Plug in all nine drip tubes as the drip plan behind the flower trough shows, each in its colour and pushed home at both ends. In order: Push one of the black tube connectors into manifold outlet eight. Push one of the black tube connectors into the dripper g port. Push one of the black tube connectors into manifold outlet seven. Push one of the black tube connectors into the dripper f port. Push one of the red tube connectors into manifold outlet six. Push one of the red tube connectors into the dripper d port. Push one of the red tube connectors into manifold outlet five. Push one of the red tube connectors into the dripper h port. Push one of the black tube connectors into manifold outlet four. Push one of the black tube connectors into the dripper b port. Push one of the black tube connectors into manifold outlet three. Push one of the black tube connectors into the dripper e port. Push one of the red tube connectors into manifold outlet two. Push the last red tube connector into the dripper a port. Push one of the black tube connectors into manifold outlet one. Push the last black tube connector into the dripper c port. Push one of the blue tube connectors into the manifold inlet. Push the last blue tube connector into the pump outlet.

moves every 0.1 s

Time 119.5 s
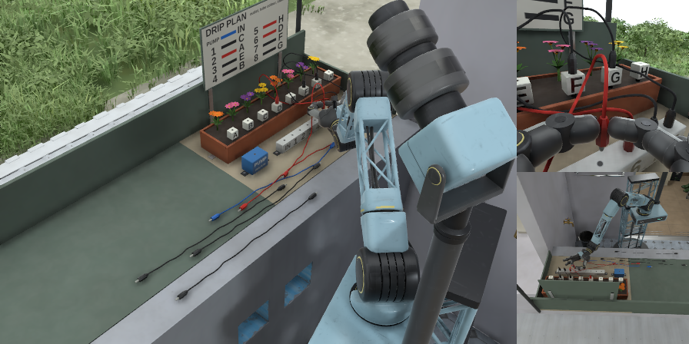C541 R566819716479511597598500521006t500485657i530603673m500514660r470594676e577717580

R499506500
hold
hold
hold
R500504499501499500500
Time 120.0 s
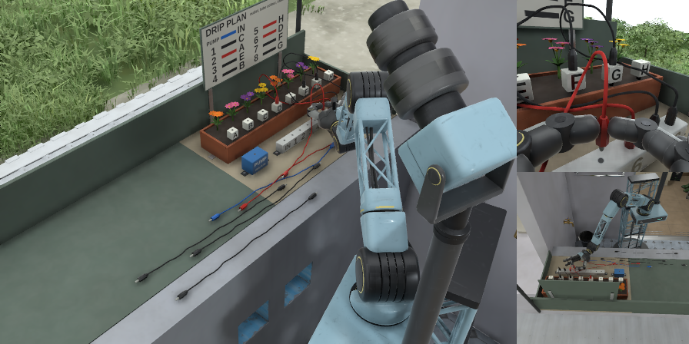C541 R566820716479511597598500521006t500485657i530603673m500514660r470594676e577719581

R500508498502499499500
R500509498
R499507499
R500505499
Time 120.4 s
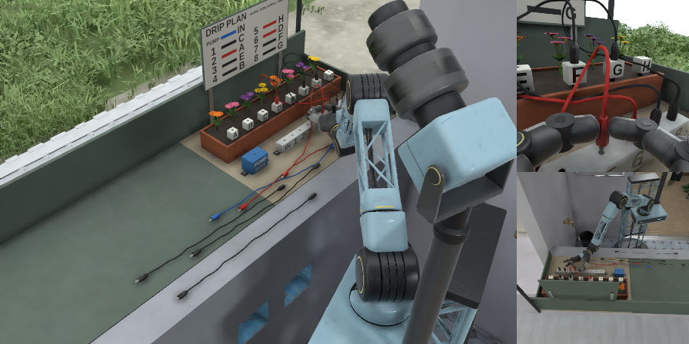C541 R566823715479509597598499522006t500485657i530603673m500514660r470594676e577721583

R500506500
R500505500
R500505500
hold
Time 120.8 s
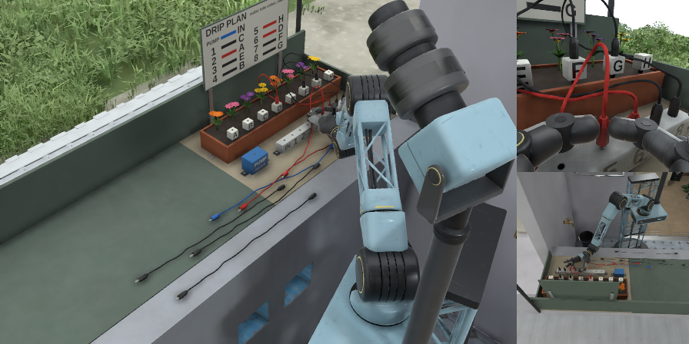C541 R566825716479509597598499522006t500485657i530603673m500514660r470594676e577723583

hold
hold
R500505499
R500507499
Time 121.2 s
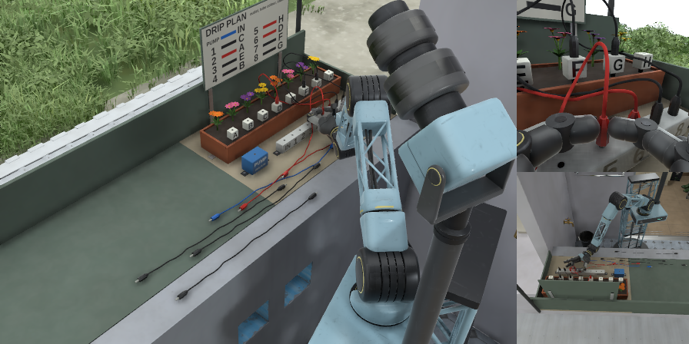C541 R566826715479509597598499522006t500485657i530603673m500514660r470594676e577723584

R500509500
R500510500
R500511499
R500512499
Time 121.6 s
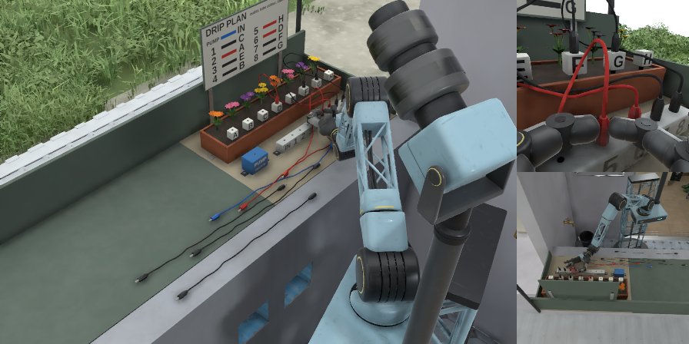C541 R566827715479509597598499522006t500485657i530603673m500514660r470594676e577725584

hold
hold
R500503500
R500498500
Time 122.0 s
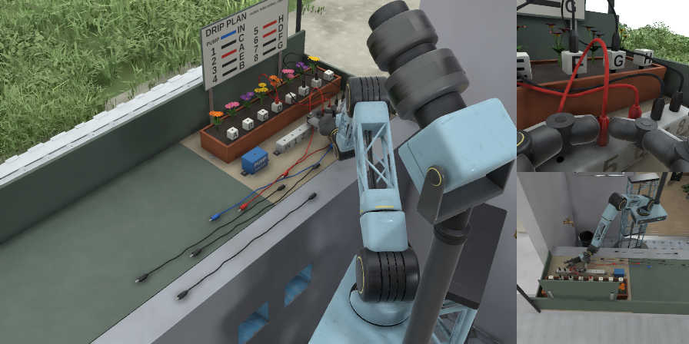C541 R566827716479509597598499522006t500485657i530603673m500514660r470594676e577725584

R500497500
hold
hold
R500500500
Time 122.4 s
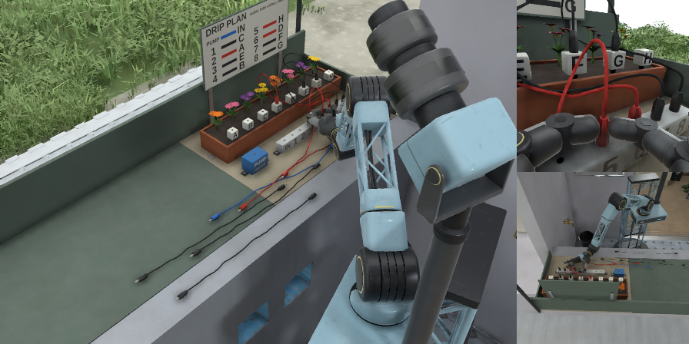C541 R566827716479509597598499522006t500485657i530603673m500514660r470594676e577724584

R500501500i500506496r500501500
Rt500510494m500480487r500508497
Rt500500499i500512491m500495496r500520489
R500500499t500492502i500519486m500506500r500523486
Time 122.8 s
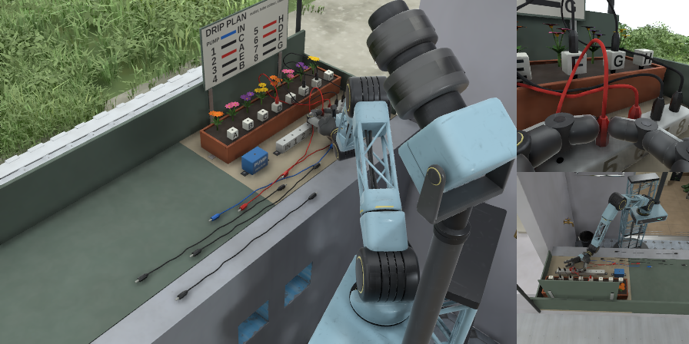C541 R566827716479509597598499522008t500483657i530607671m500515660r470606671e577724584

R500499500t500491502m500507500r500520487
R500498500t500491502i500513490m500508500r500513490
R501498498t500495500i500508493m500505500r500508493
R503496489t500499500m500501500
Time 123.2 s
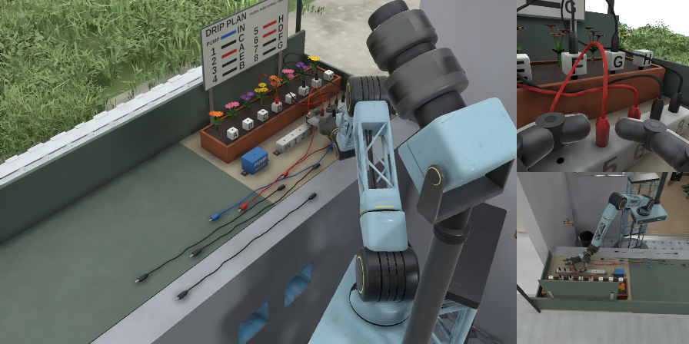C541 R566827715479509597598499522024t500475658i530622660m500523660r470620661e578724584

R505493479499500500500r500503497
R506485471496501501500i500503497r500503497
R507479468493502502500
R507473471488504503500i500503497r500503497
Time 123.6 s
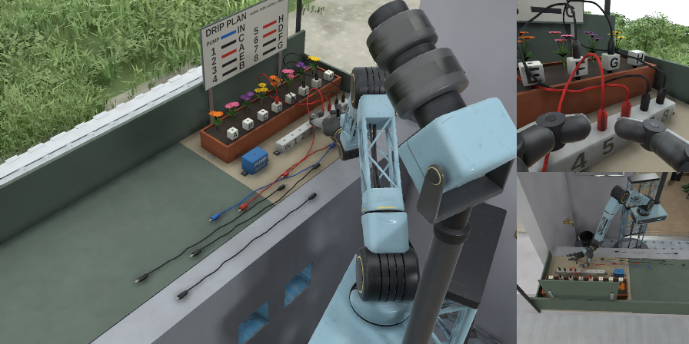C541 R569820703481516597598503519022t500476658i530622659m500522660r470618662e579713577

R506472475483505503500r500506495
R502471475480505504500i500504496
R498472472478506505500
R491476468477507505500
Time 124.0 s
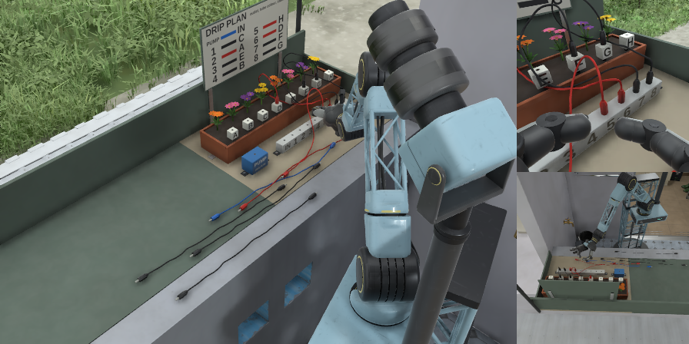C541 R570809692486541590599514509022t500476658i530622659m500522660r470624658e579692561

R484482465477507505500
R478489463477507505500
R476494463477508505500
R473498464477508505500
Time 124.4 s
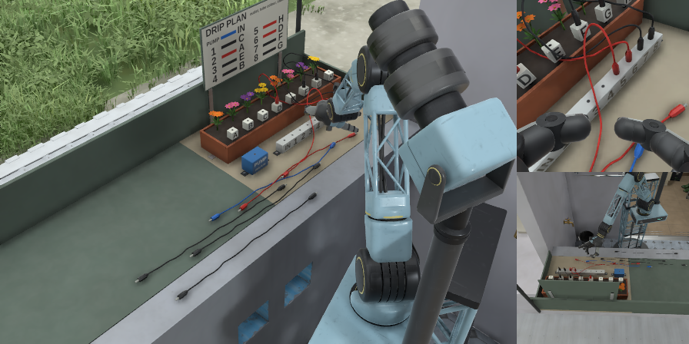C541 R561806676491566575597522492022t500476658i530622659m500522660r470624657e575679545

R470501464477508505500
R470503464477509505500
R468504464477510505500e479494488
R467506464477510504500
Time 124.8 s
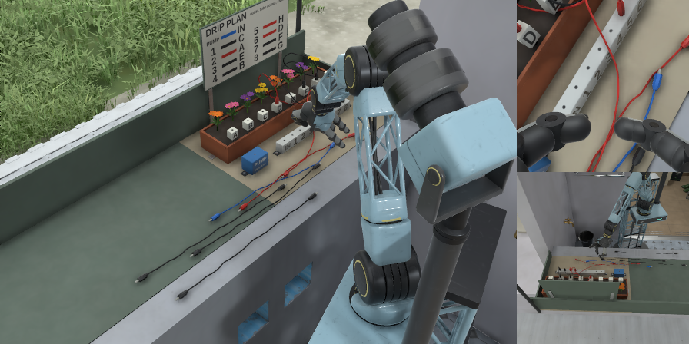C541 R548808660494585552593524471022t500476658i530622659m500522660r470624657e567674537

R468507465478510504500
R466510464478510504500
R467512463478511503500
R468518464478511502500e484510511
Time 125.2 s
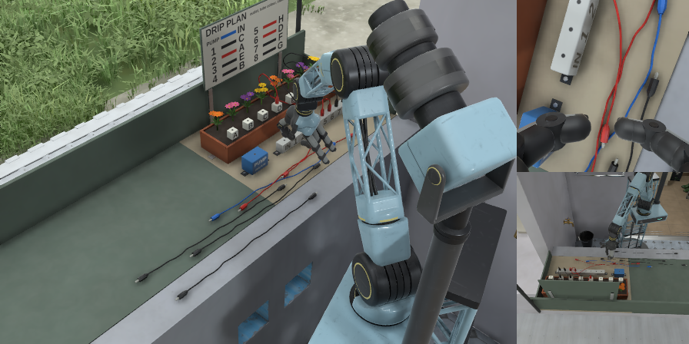C541 R535813644495597525585518451022t500476658i530622659m500522660r470624657e559675537

R468523465478510502500
R475531473478509502500
R484536485480508502500
R493536495485506501500
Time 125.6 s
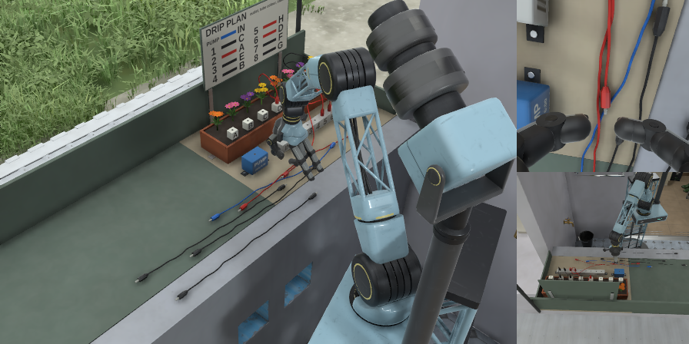C541 R526826634494600498577503437022t500476658i530622659m500522660r470624657e554683546

R498530499491504501500
R499518499
hold
R500501500499500500500
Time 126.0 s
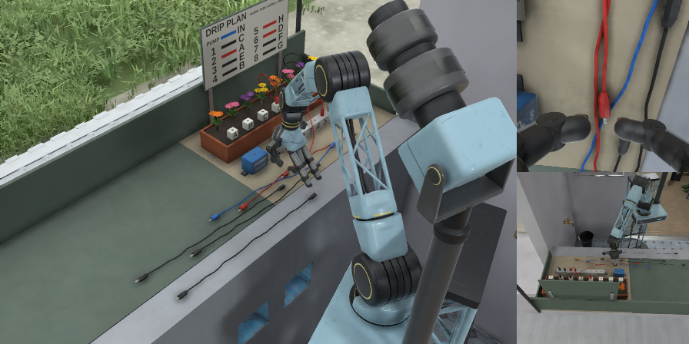C541 R526832634493599493576501435022t500476658i530622659m500522660r470624657e552689553

hold
R500501500500500500500
R500500500
hold
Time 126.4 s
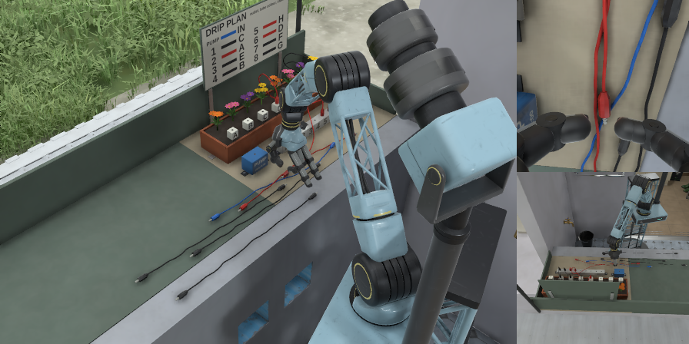C541 R526832634493599492576500435022t500476658i530622659m500522660r470624657e552689553

R502505502500502500500
R506514504500506500500
R506518505500506500500e502509510
R503516503
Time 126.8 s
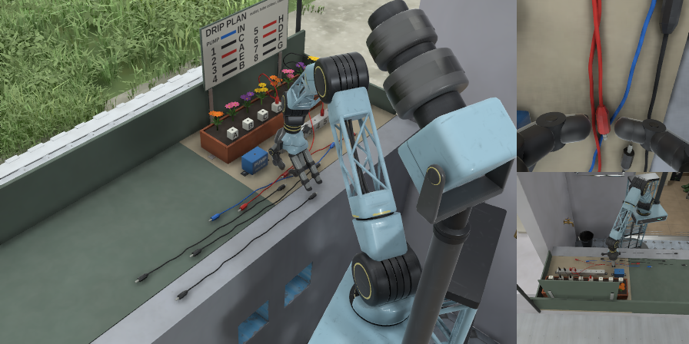C541 R527838636493599493572500430022t500476658i530622659m500522660r470624657e552691556

R501511500500501500500
R499508499
R499507499
R500506500
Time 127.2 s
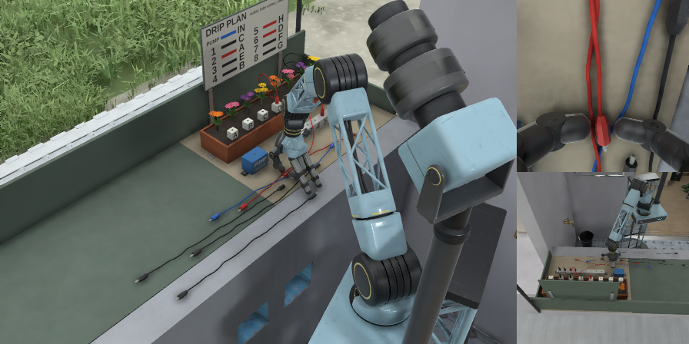C541 R527841636493599493571500430022t500476658i530622659m500521659r470624657e552693558

R500504500i500503498
Rt500502500m500499501
Rt500505500m500500502
Rm500501502
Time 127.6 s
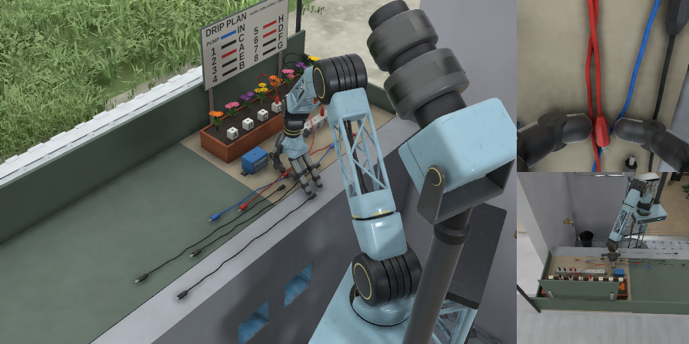C541 R528841636493599493571500430020t500478658i530624657m500521659r470624657e552694558

Rt500505500
Rt500504500
hold
Rt500503500
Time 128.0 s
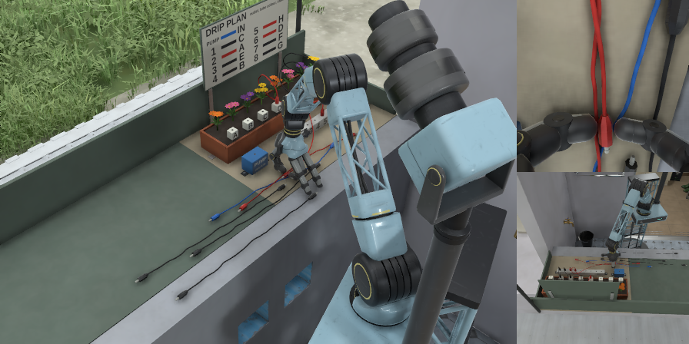C541 R528841636493599493571500430016t500482658i530624657m500521659r470624657e552694558

Rt500503500
Rt500503499
Rt500503499
Rt500503499
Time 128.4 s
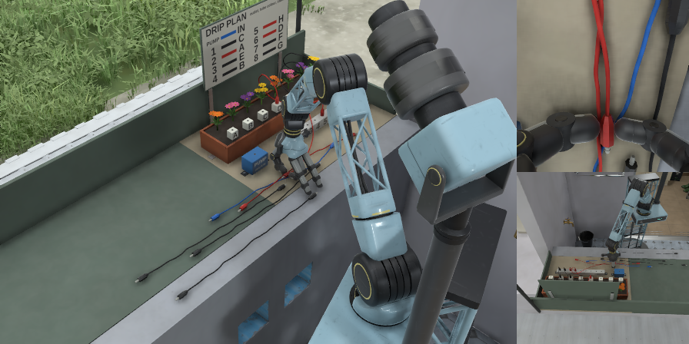C541 R527841636493599493571500430013t500485658i530624657m500522659r470624657e552694558

Rt500503500
Rt500503500
Rt500503500
Rt500503499
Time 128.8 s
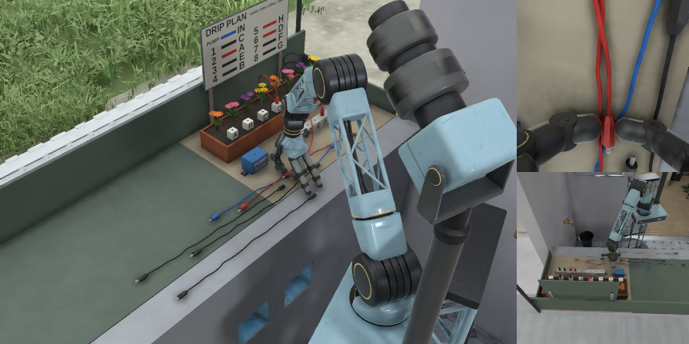C541 R527841636493599493571500430012t500487659i530624657m500522659r470624657e552694558

Rt500504499m500501501
hold
Rt500499499
Rt500505496i500497503m500490497r500498502
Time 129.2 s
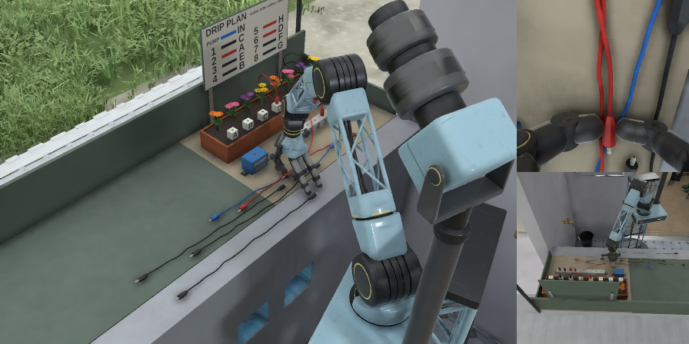C541 R527841636493599493571500430011t500488658i530624657m500522658r470624657e552694558

Rt500511491i500493506m500480491r500495505
Rt500516489m500474487r500491508
Ri500493506r500491507
Ri500492506r500492506
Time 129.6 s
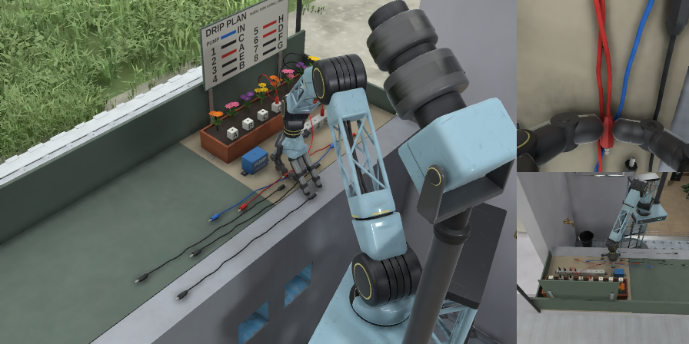C541 R528841636493599492571499430007t500488658i530622659m500519657r470616664e551694558

Rt500516489r500492506
Ri500492506r500492505
R499500501i500492506m500477487r500492505
R499494501m500476487r500492505
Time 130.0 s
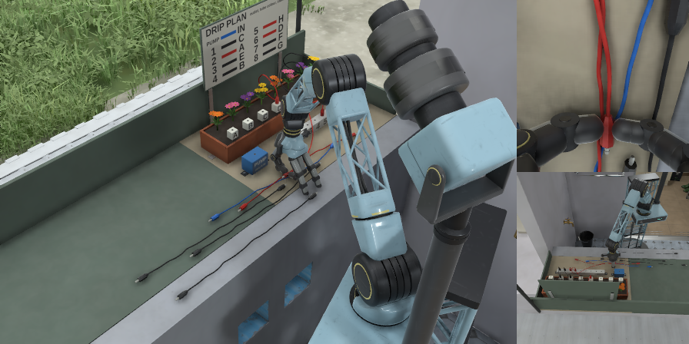C541 R528841636494599492571498430007t500489658i530619662m500519657r470611667e551694558

R500486502i500492506r500492505
R502474504i500492506r500492505
R504467505i500492505r500492504
R502476504i500492505r500494503
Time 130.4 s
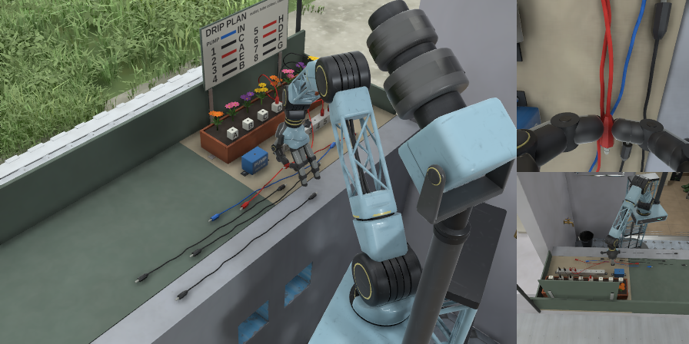C541 R528830637493599493571500430007t500488658i530609669m500519658r470601673e553690554

Rt500517489i500492505r500495502
Ri500492505r500495502
Ri500492504r500495502
hold
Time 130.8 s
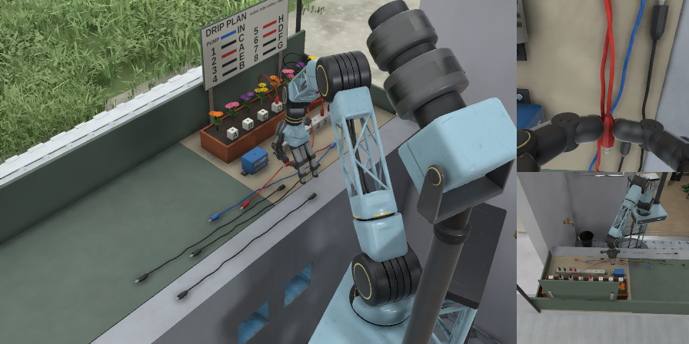C541 R528830637493599493571500430007t500489658i530599674m500519658r470596676e553689553

R500500500
Ri500496502m500475486
R500500502
R499502510500498500500
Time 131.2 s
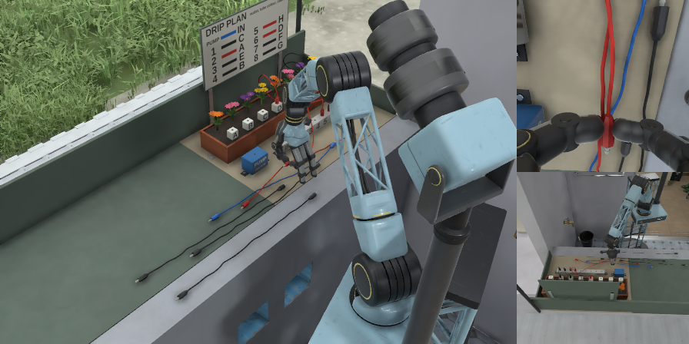C541 R528830638493599493572500430007t500489658i530595676m500519658r470595676e553689554

R497504520500497500500
R496508526e500519520
R496513525500499500500
R498518515
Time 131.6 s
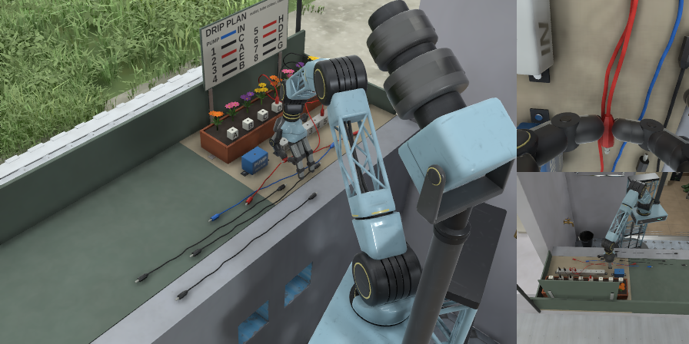C541 R527834648493599492574500432007t500489658i530594677m500519658r470595676e553696561

R499520506
R500517500
R501515499t500516489i500499500m500476487r500501500
R501514499t500509493i500508496m500483492r500509496
